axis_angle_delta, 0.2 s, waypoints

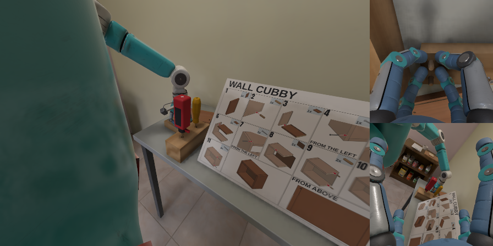R 341 -93 492, -40 91 -7, 90 37 -24, 126, tips 0 -73 123, 72 0 123, 0 72 123, -72 0 123. L 356 512 45, 1 0 -100, -88 47 -1, 18, tips 0 16 123, 16 0 123, 0 -16 123, -16 0 123. Base. Head 60 33. Camera 121 77 375, 43 73 -54, 86 -51 0

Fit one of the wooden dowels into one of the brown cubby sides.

right position: 0.0 0.0 0.0
left position: 0.0 0.0 0.0; gripper: 0.9; thumb: 0.0 -0.6 0.0; index: -0.5 0.0 0.0; middle: 0.0 0.6 0.0; ring: 0.5 0.0 0.0
head: -0.1 0.0
